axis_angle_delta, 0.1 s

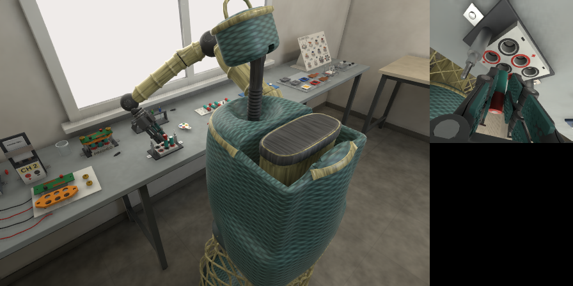R 592 103 934, -47 -35 -81, 60 -80 0, 20. Base. Camera -427 508 1637, 66 -48 -58, -61 -79 -3

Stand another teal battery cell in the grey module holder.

position: 0.1 0.1 -0.3; rotation: -0.76 0.65 -0.01 0.3; gripper: 0.0
base: 0.0 0.0 0.0
